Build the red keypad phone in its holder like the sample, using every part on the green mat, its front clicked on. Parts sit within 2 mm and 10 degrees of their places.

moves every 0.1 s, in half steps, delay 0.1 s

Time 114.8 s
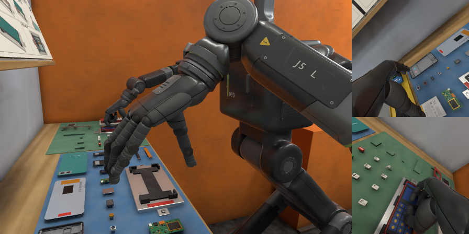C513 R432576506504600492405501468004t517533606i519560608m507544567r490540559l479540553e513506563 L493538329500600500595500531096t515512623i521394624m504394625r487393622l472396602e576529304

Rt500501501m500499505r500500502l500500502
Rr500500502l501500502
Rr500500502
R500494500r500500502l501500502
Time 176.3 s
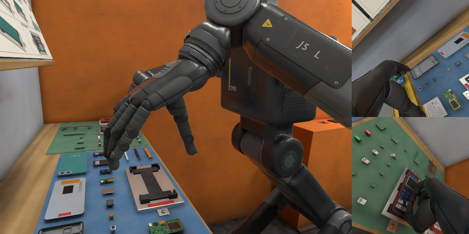C513 R442571509506598517404510474000t518536606i519556608m506545563r490543556l478541551e515502564 L493533329500600500595500531096t515512623i521394624m504394625r487393622l472396602e577524304

hold
hold
R499498497
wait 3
R502508501500498500500
R504516502503496499500
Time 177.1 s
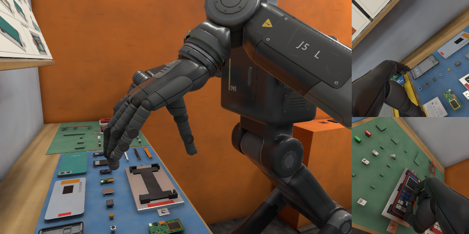C513 R441571509506598517404510474000t518536606i519556608m506545563r490543556l478541551e514502564 L493533329500600500595500531096t515512623i521394624m504394625r487393622l472396602e577524305

R504518502
R500510500500498500500
R500504500
hold
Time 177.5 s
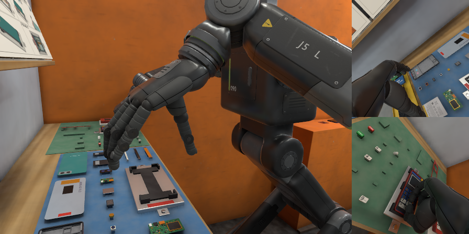C513 R442574509506598518404510472000t518536606i519556608m506545563r490543556l478541551e514502563 L493533329500600500595500531096t515512623i521394624m504394625r487393622l472396602e577524305

R499500497
R498500495t500503499i500497499
Rt500501500i500499500
Rt500499500i500501500
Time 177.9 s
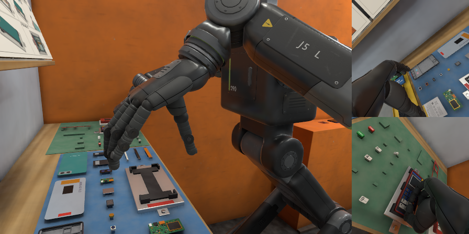C513 R441575509506598517404510472000t518536606i519555608m506545563r490543556l478541551e514503563 L493533329500600500595500531096t515512623i521394624m504394625r487393622l472396602e577524305

hold
hold
Rt500501500i500502500m500499505r500499502l501498502
Rt500501500m500498507r500498506l500498505
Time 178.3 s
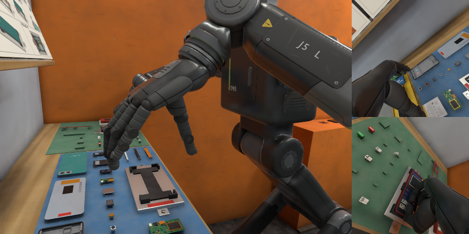C513 R441575509506598517404510472001t518535606i519556608m506545563r490543556l478541551e514503563 L493533329500600500595500531096t515512623i521394624m504394625r487393622l472396602e577524305

Rm500499507r500499504l501498505
R500494500i499501500m500500506r501497504l500500502
R500486500r500498504l501500502
R505478493499500502500t499497500i499503500
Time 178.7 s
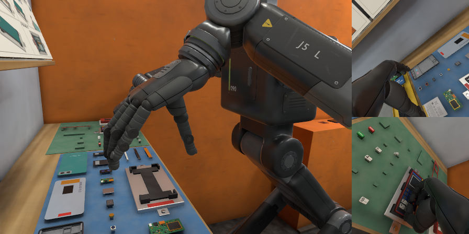C513 R441574509506598517404510472000t518536606i518558608m506543572r490540562l478539556e514503563 L493533329500600500595500531096t515512623i521394624m504394625r487393622l472396602e577524305

R515474485494500504500m500500501r500500502l500500502
R531476468489500506500t500498500m500500501r500501502l500500502
R548484449485500509500
R557494438483498510500
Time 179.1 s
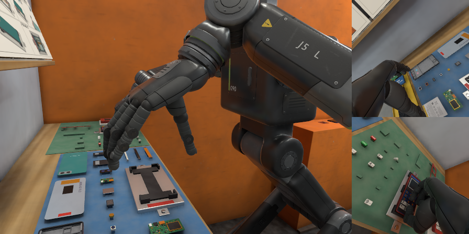C513 R446570504502599512404506472004t517533606i518561608m506543574r490540565l478539559e517501565 L493533329500600500595500531096t515512623i521394624m504394625r487393622l472396602e577524305

R557506439481498509500
R546514450484500506500
R529520467489500504500
R516518483492500503500
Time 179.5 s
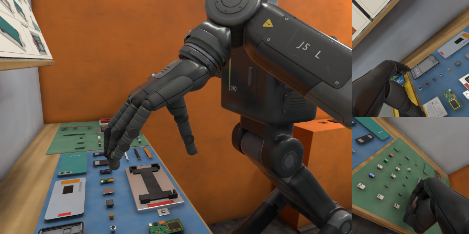C513 R456571492496600501404496471004t518533606i518561608m506543574r490540566l479539559e518501565 L493533329500600500595500531096t515512623i521394624m504394625r487393622l472396602e577524305

hold
R503502499
hold
hold
hold
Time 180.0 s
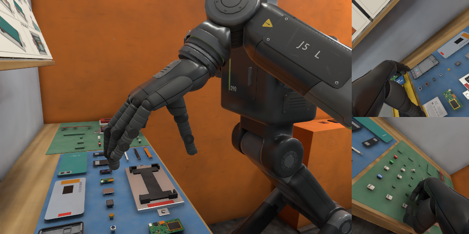C513 R457573491495600498404495471004t518533606i518561608m506543574r490540566l479539559e519501565 L493533329500600500595500531096t515512623i521394624m504394625r487393622l472396602e577524305

hold
hold
R497500501
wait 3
R501510498
R501520498
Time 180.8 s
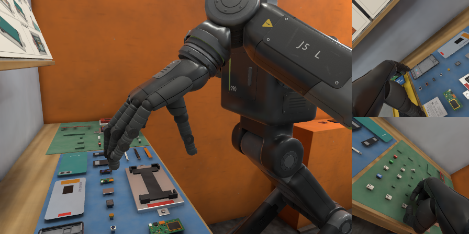C513 R457574491495600498404495471004t518533606i518561608m506543574r490540566l479539559e518501565 L493533329500600500595500531096t515512623i521394624m504394625r487393622l472396602e577524305

R500524500
R499518502
hold
R500502500
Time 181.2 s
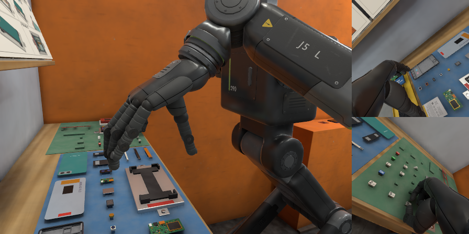C513 R457578491495600498404495471004t518533606i518561608m506543574r490540566l479539559e517502565 L493533329500600500595500531096t515512623i521394624m504394625r487393622l472396602e577524305

hold
Rt500505500i501495500
hold
R498500499i501495500
Ri500495500
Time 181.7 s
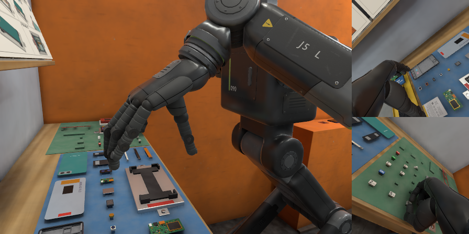C513 R457578491495600498404495471000t518537606i519557608m506543574r490540566l479539559e517502565 L493533329500600500595500531096t515512623i521394624m504394625r487393622l472396602e577524305

Rt500498499i500498498
Rt500501498i500496497m500500497r500500498l500500498
Rt501503497i501497497r500500497l501500497
Rt501505498i501496499m500500497r500500497
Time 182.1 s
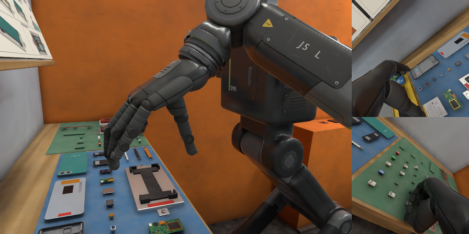C513 R457578491495600498404495471000t518535606i519555607m506544572r490540564l479539557e517503565 L493533329500600500595500531096t515512623i521394624m504394625r487393622l472396602e577524305

Rm500500497r500500497l501501498
Rm500500497r500500497l501501498
Rm500500497l500500498
R500498500i500496497m500500497r500500497l500500498
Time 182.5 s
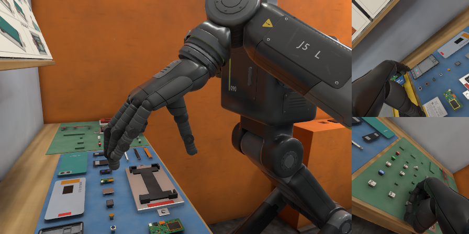C513 R457578491495600498404495471000t518536606i519556608m506544569r490540561l479540555e517503565 L493533329500600500595500531096t515512623i521394624m504394625r487393622l472396602e577524305

R500492500
R500482500m500500497r500501497l500501498
R497472503503500499500
R491466511506502496500
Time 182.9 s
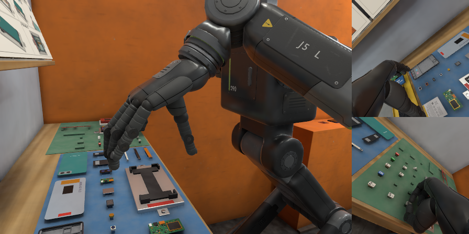C513 R457575491495600499404495471000t518536606i519556608m507544565r490541557l478541552e518502565 L493533329500600500595500531096t515512623i521394624m504394625r487393622l472396602e577524305

R477462527509502495500i501496498m500501498r500501499l500501499
R461464544511502494500
R451474559515500491500
R445484568515502491500r499501499
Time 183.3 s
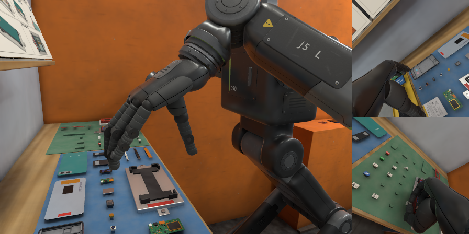C513 R450569500500600507404502472000t518536606i519555608m507545563r490542557l478542551e519500566 L493533329500600500595500531096t515512623i521394624m504394625r487393622l472396602e577524304

R448498565514502493500
R455508555511502494500
R469516537509500495500
R482518521508500497500
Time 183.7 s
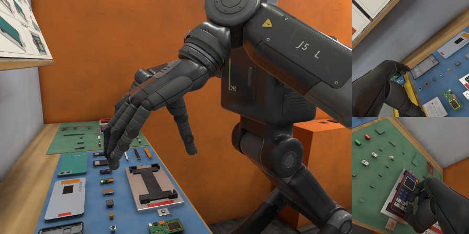C513 R441570512505599515404509474000t518536606i519556608m507545563r490542556l478542551e517501565 L493533329500600500595500531096t515512623i521394624m504394625r487393622l472396602e577524304

R494512508
hold
hold
hold
hold
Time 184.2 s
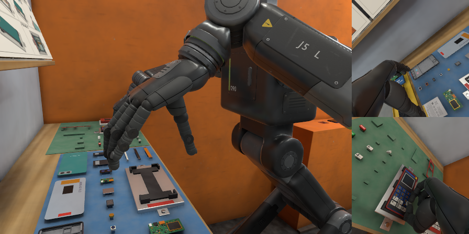C513 R440572513506598517404510474000t518536606i519556608m507545563r490542556l478542551e516502564 L493533329500600500595500531096t515512623i521394624m504394625r487393622l472396602e577524304

hold
R501498498
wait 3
R500508500501498498500
R501516503500496496500
R501516503500496496500
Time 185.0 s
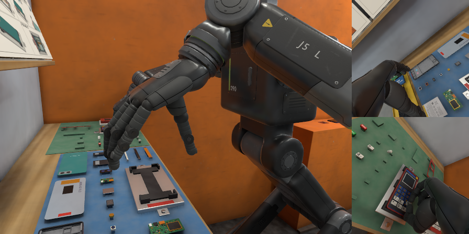C513 R440573513506598517404511473000t518536606i519556608m507545563r490542556l478542551e516502564 L493533329500600500595500531096t515512623i521394624m504394625r487393622l472396602e577524305

R502510501
hold
hold
R499498497
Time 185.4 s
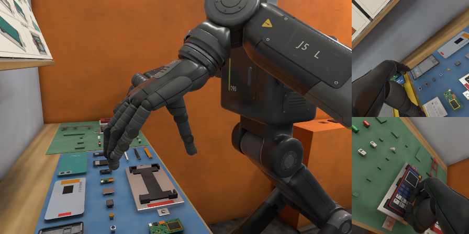C513 R441575513508598517405512472000t518536606i519556608m507545563r490542556l478542551e515502564 L493533329500600500595500531096t515512623i521394624m504394625r487393622l472396602e577524305

R497498497t500504498i500497499r500501500
Rt500501499i500499499r500501500
Rt500499500i500501500r500499500
Rr500499500
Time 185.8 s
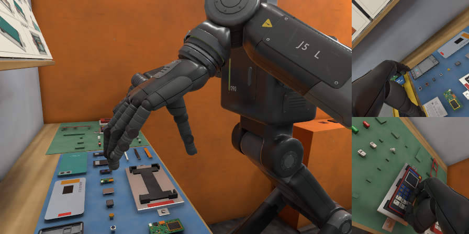C513 R440575513507598517405512472000t518536606i519556608m507545563r490542556l478542551e515502564 L493533329500600500595500531096t515512623i521394624m504394625r487393622l472396602e577524305

Rt500499500
Rt500501500i500502500m500499505r500499502l500500502
Rt500501500m500499506r500499506l500499503
Rm500500507r500500505
